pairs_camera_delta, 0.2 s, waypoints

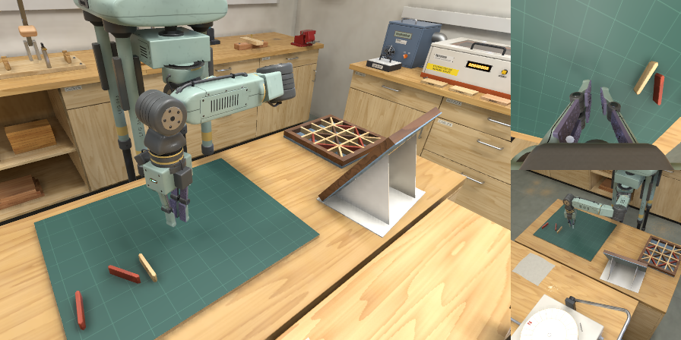R -178 101 685, -4 83 55, -50 46 -73, 15. Base. Camera 548, 4 -84 -55

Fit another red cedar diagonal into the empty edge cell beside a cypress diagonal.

position x=-34 y=+24 z=-39 rotation rx=-0.3 ry=-3.8 rz=-2.4 | base forward=+0 left=+0 turn_left=+0.0
